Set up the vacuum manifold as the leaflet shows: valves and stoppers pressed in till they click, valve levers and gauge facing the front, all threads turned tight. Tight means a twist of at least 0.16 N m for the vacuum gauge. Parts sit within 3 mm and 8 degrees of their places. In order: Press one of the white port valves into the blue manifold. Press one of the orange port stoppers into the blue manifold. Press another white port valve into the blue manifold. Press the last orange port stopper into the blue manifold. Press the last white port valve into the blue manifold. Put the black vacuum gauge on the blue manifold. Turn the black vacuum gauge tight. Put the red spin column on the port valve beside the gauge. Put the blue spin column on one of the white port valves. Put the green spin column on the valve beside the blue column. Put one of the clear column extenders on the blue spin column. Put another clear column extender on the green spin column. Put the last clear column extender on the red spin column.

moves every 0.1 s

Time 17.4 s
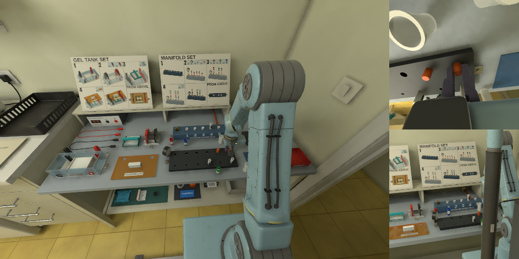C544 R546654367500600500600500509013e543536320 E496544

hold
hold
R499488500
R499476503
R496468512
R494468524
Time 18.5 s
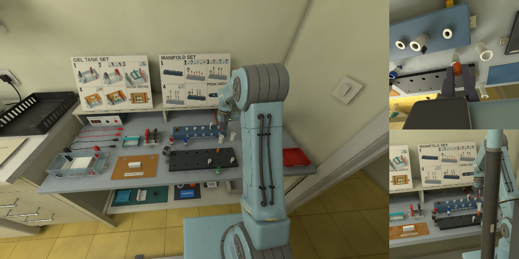C544 R538635393500600499600500509013e539539323 E496544

R491492539
R494500527
R497507514
R499508505
R499505501
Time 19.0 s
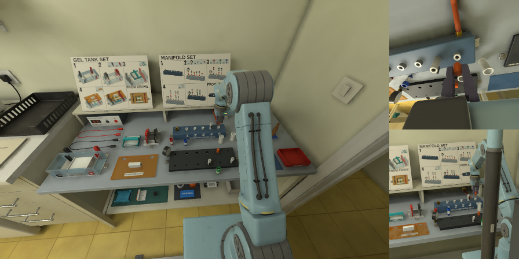C544 R536636403500600500600500509013e537546331 E496544

R500502500
R500501500
hold
hold
R501507500
R501513499
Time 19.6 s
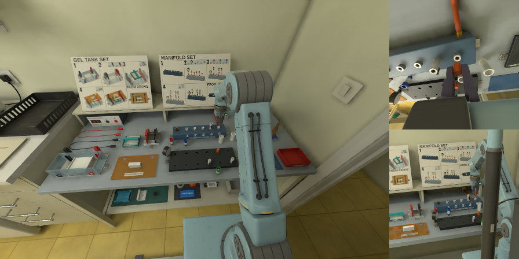C544 R536637403500600500600500509013e537547332 E496544

R501513500
R500510500
R500509500
R500509500
R500509500
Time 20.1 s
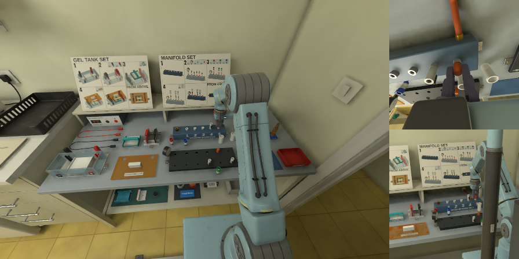C544 R536643403500600500600500508013e537549334 E496544

R500511500
R500512500
hold
R500506499
R500502499
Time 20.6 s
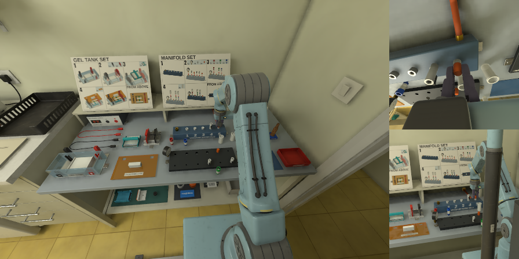C544 R536643404500600500600500508013e537549334 E496544

R500501499
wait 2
R500501499500499500510
R499501499
R499501500
hold
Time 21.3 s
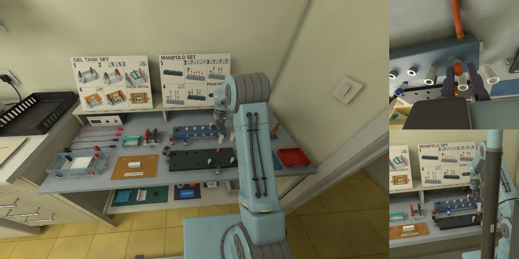C544 R536643403500600500600500509024e537549334 E496544

hold
R500498500
R499488499
R499479495500500500506
R502482479
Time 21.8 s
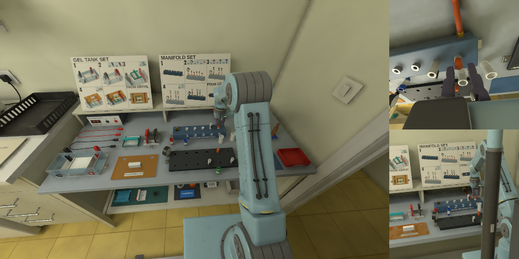C544 R535638402500600500600500509024e537546332 E496544

R506493463
R509499453
R510503450
R510504450
R509504450
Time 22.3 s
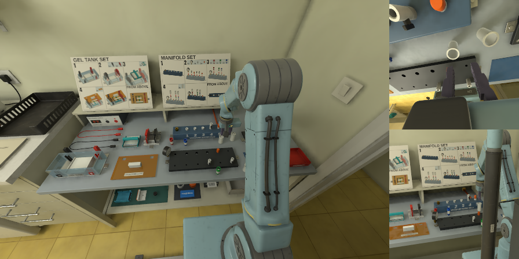C544 R540638378500600501600500509030e540534316 E496544

R509504451
R510504451
R509504453
R507505458
R505508471
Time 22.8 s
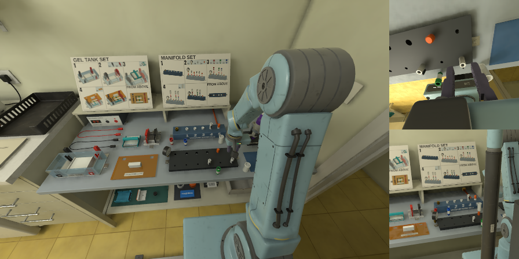C544 R545640353500600501600500509030e543526300 E496544

R503510485
R501509495
R500506498
R500504500
hold
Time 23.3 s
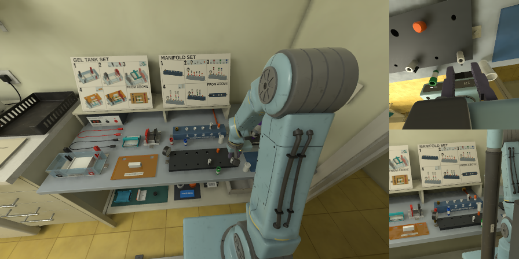C544 R546644349500600500600500510030e543526301 E496544

hold
hold
R502510501500500500494
R504519502
R503521501
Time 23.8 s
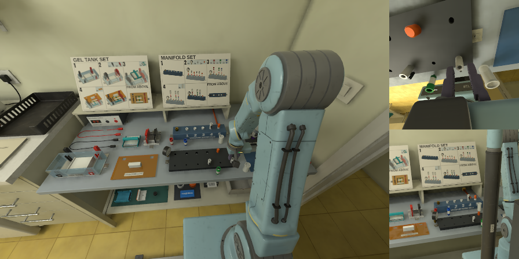C544 R547649349500600500600500510024e544528305 E496544

R502516500
R502510500
R502505500
hold
hold
R500500500500500500477
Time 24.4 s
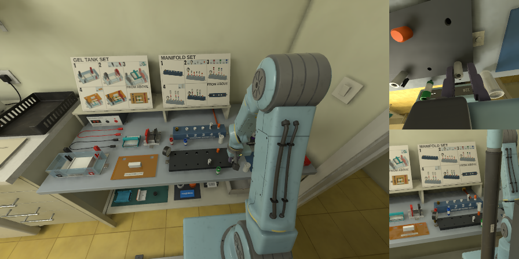C544 R547653349500600500600500510024e544531310 E496544

hold
hold
hold
hold
hold
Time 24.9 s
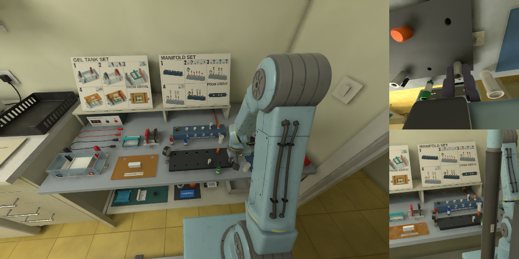C544 R547653349500600500600500510014e544531310 E496544

hold
hold
R498487503
R494476508
R485476523
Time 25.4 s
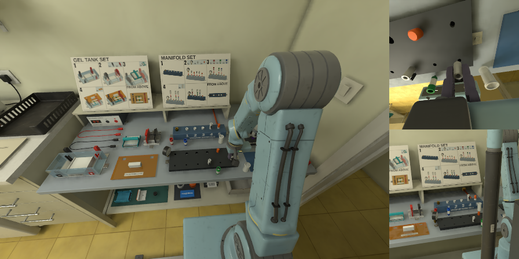C544 R546647352500600500600500509014e543529306 E496544

R476482537
R471486544
R470486545500501500500
R470486546
R470487545
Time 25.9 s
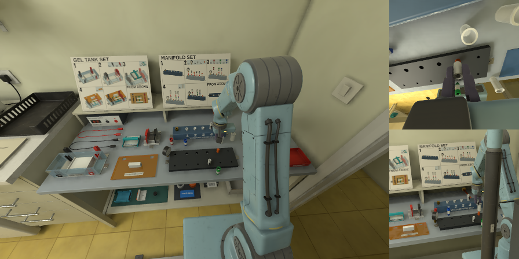C544 R530638376500600500600500509014e536533313 E496544

R471487544
R471487544
R471487544
R473489541
R479496531
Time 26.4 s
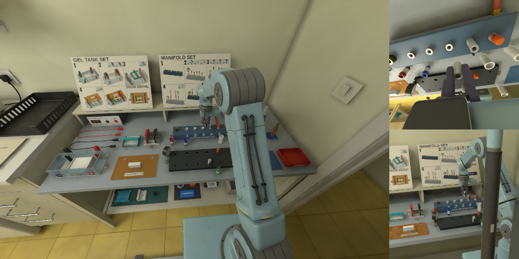C544 R514632398500600500600500508014e529543326 E496544

R487504519
R495507508
R499506502
R501503500
R501502500
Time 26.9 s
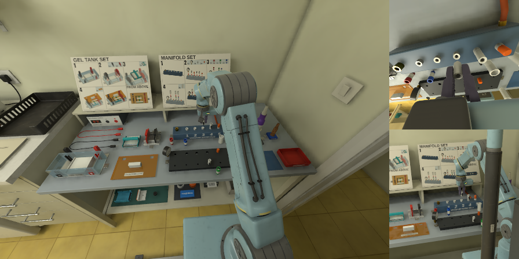C544 R512634402500600500600500508014e527547330 E496544

R500501500
hold
hold
hold
R500507499
R499514499501500501500
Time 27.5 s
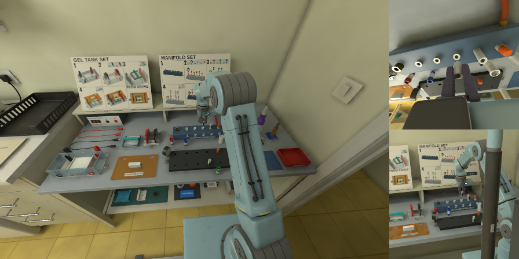C544 R512636402500600500600500508014e527547330 E496544

R499515499
R500511499
R500509500
R500510500
R500512500
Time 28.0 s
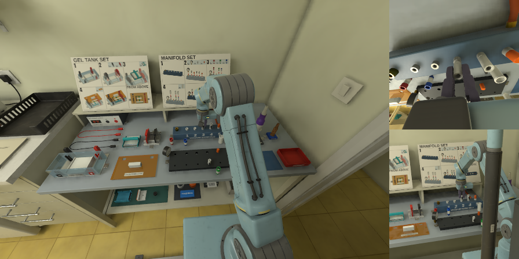C544 R512641402499600501600501508014e526549332 E496544

R500513500
R500512500
hold
R500505500
R500500500
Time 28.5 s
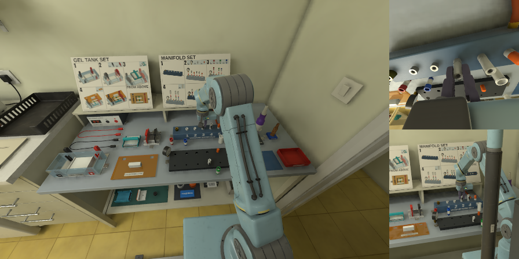C544 R512642402499600501600501508014e526549332 E496544

hold
hold
R499499499500500500510
hold
R499500500
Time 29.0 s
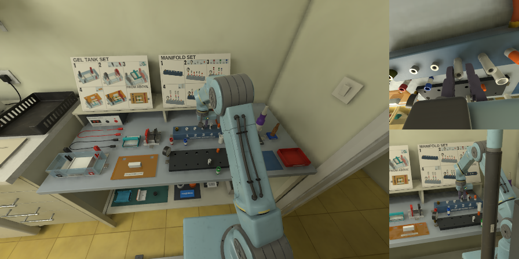C544 R512642401499600501600501508024e526549332 E496544

R499498501
R498488500
R499478497500500500505
R506479485
R514487472
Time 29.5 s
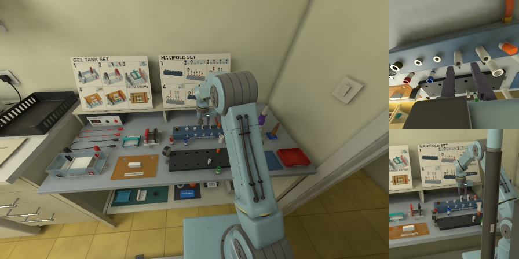C544 R512635398499600501600501508029e527545328 E496544

R520499463
R521509459
R521513457499500499500
R521513456
R521512459
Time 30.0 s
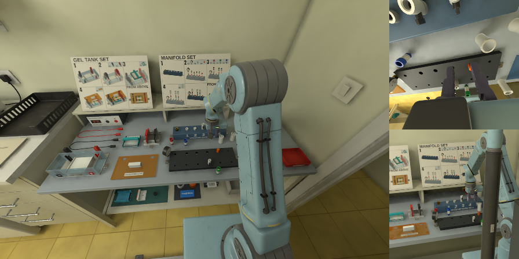C544 R523639377500600501600500508029e533534315 E496544

R519512463
R513513475
R506513487
R502511496e496503505
R501507499
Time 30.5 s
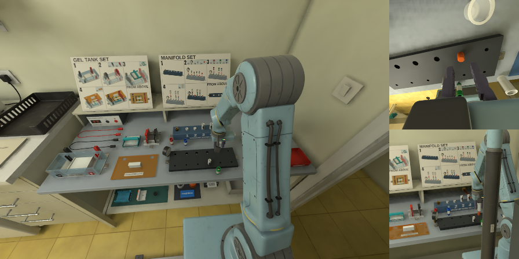C544 R530645365500600500600500508029e535532312 E496544

hold
R500501500
hold
hold
R502509501500500500494
R504517502
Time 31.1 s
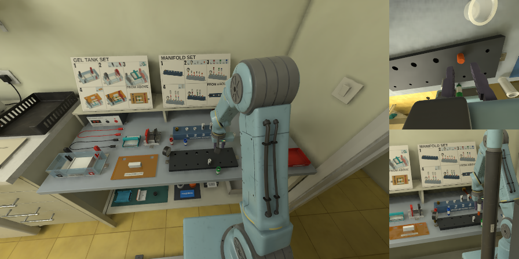C544 R530648365500600500600500509028e535533314 E496544

R504518501
R502513500
R502508500
R502505500
R501502500
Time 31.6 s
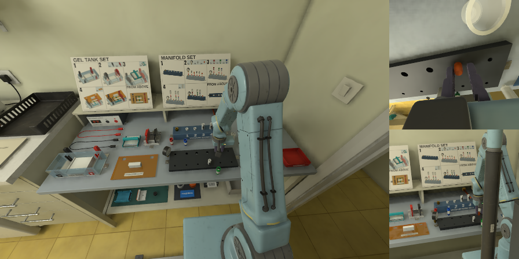C544 R531654366500600500600500508023e535536318 E496544

hold
hold
R500500500500500500477
hold
hold
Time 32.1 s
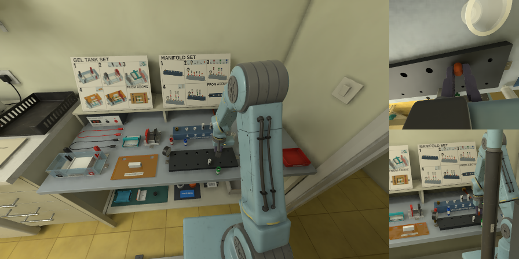C544 R531654366500600500600500508015e535536319 E496544

hold
hold
hold
hold
hold
R499486501
